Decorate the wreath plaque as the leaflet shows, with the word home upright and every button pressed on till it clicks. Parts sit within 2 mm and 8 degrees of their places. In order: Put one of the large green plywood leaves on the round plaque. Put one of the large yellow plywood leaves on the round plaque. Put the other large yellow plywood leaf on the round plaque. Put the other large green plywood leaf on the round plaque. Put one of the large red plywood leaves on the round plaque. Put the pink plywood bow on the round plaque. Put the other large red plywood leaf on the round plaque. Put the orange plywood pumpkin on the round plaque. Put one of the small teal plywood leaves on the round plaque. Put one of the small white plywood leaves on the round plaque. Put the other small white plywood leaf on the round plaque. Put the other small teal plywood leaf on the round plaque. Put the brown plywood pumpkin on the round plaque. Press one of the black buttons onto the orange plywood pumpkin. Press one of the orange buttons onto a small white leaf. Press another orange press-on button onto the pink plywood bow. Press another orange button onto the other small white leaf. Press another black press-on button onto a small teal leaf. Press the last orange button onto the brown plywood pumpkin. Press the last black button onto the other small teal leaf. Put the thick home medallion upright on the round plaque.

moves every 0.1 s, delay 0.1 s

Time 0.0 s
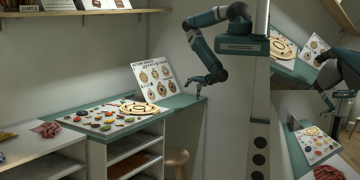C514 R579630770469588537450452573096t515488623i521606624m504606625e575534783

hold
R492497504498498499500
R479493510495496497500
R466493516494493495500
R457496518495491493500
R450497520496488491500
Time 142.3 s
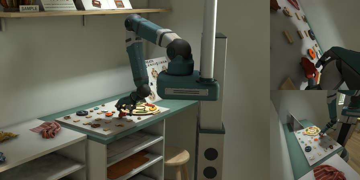C514 R480658749497591540415477547020t517522607i517570608m506544568e494529733

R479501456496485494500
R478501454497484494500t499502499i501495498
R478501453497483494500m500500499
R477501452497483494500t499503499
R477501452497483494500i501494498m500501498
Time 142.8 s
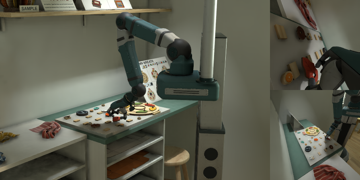C514 R470658727497593535404488524020t516522607i517570608m506544568e482526718

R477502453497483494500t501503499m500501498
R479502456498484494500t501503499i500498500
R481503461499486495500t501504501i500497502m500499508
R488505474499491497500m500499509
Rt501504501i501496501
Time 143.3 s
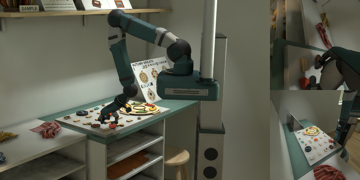C514 R461659706498595532400498498013t517527605i518564606m506544566e474522699

R499502497t501504500i501495500
Rt500504500i500495500
R500500500t500501500i499500500
Rt499487501i498518500
Rt498485500i498519499
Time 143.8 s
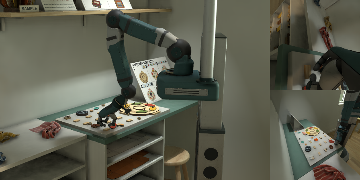C514 R459661702498595531400500492003t517532607i518558608m506544574e473523696

Rt498490499
Rt499495499
hold
hold
hold
R500495500
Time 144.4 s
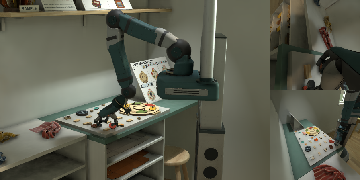C514 R459661702498595531400500493028t516517607i516577607m506544574e473523697

R500490500
R500482500
R501477500
R500479500
R500485500
